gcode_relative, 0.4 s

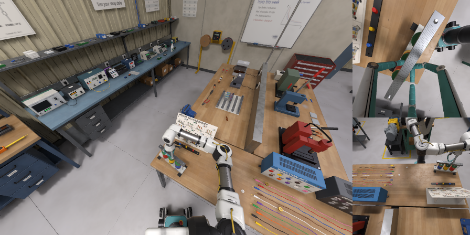R 516 37 166, 0 0 -100, -77 64 0, 17, tips 0 -27 199, 5 7 196, -5 7 196. Base. Camera 61 -6 1136, 68 -1 -73, -2 -100 0

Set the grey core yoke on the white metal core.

G91 G1 X-0.4 Y0.1 Z-9.7 A0.0 B0.0 C0.0 S26.5
